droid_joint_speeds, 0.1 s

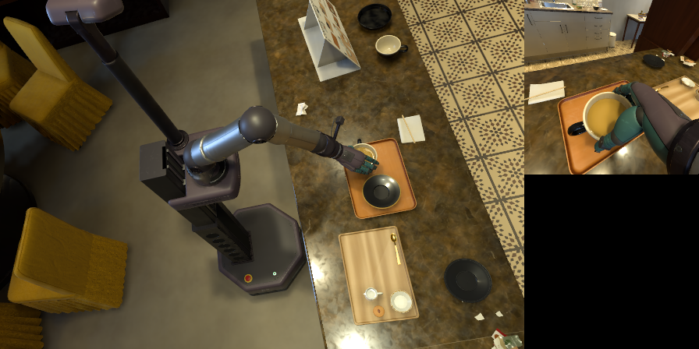R joints 20 48 23 111 41 -30 -1, 610 -8 138, 33 32 -89, 70 -72 0, 96, tips 14 -12 123, 21 108 123, 3 105 125, -13 100 121, -27 99 105. Torso joints 973. Base. Camera 440 -692 1532, -14 44 -89, 97 -13 -21

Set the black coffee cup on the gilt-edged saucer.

[0.48, 0.29, 0.09, -0.40, -0.52, 0.38, -0.10, 0.08, 0.000, 0.000, 0.000, 0.000, 0.000, 0.000, 0.000, 0.000, 0.000, 0.000, 0.000, 0.000, 0.000, 0.000, 0.000, 0.002, 0.000, 0.000, 0.00]
